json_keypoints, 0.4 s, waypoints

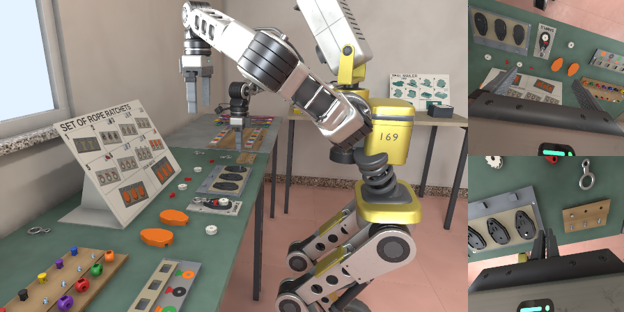R 410 -106 86, 0 0 -100, 9 -100 0, 5. L 411 252 298, 0 0 -100, -12 99 0, 110. Base. Camera 89 1001 425, 28 -91 -31, -96 -29 0
{"right": {"points": [410.6, -105.6, 206.1, 409.2, -93.9, 86.1, 411.3, -118.4, 86.2]}, "left": {"points": [410.5, 252.4, 418.1, 403.4, 316.5, 297.9, 418.6, 187.4, 298.4]}, "base": [0.0, 0.0, 0.000]}

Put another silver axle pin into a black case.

{"right": {"points": [392.6, -6.9, 198.0, 391.5, 3.0, 78.0, 393.2, -16.9, 78.0]}, "left": {"points": [391.0, 327.6, 432.9, 380.2, 391.4, 312.7, 402.3, 263.3, 313.1]}}
